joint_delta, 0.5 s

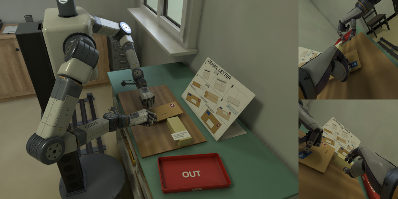R joints -40 33 -22 124 95 35 -78, 352 -213 83, 67 1 -74, 74 1 67, 19, tips 15 30 124, 24 64 125, 6 64 125, -10 40 66, -21 39 59. L joints 65 28 -118 100 -48 -2 106, 375 -68 36, 3 -37 -93, -8 92 -37, 0, tips 21 -44 80, 17 -48 124, 7 -44 74, -10 -40 66, -23 -38 59. Torso joints 792. Base. Camera 58 -1005 854, 27 76 -60, 95 -32 2

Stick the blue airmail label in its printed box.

R496620592431434499733501t500500501i500500500m500501500r500500500l499500499 L520495468527512466501500t500500500i500500500m500500500r500500500l500500500 B500500500
